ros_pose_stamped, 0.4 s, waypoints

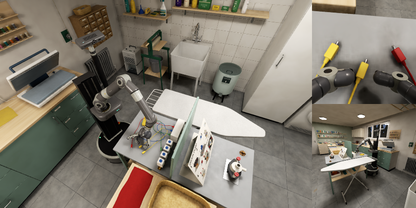R 618 -7 908, 3 -61 -79, -97 -21 13, 26, tips 0 -26 158, 30 124 157, 0 24 160, -30 125 156. Base. Camera 1153 -302 2134, -47 46 -75, 73 68 -4
pose: {position: {x: 0.6175, y: -0.0072, z: 0.9078}, orientation: {x: 0.749, y: -0.577, z: 0.209, w: 0.248}}
gripper: {position: 0.0264}
thumb: {thumb_x: 0.0000, thumb_y: -0.0259, thumb_z: 0.1576}
index: {index_x: 0.0303, index_y: 0.1245, index_z: 0.1570}
middle: {middle_x: 0.0000, middle_y: 0.0238, middle_z: 0.1600}
ring: {ring_x: -0.0303, ring_y: 0.1251, ring_z: 0.1565}
base: {forward: 0.0000, left: 0.0000, turn_left: 0.000}

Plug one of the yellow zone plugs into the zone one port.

pose: {position: {x: 0.6190, y: -0.0120, z: 0.8866}, orientation: {x: 0.749, y: -0.577, z: 0.210, w: 0.249}}
gripper: {position: 0.0266}
thumb: {thumb_x: 0.0000, thumb_y: -0.0261, thumb_z: 0.1574}
index: {index_x: 0.0303, index_y: 0.1248, index_z: 0.1567}
middle: {middle_x: 0.0000, middle_y: 0.0238, middle_z: 0.1599}
ring: {ring_x: -0.0303, ring_y: 0.1258, ring_z: 0.1557}
base: {forward: 0.0001, left: 0.0000, turn_left: 0.000}
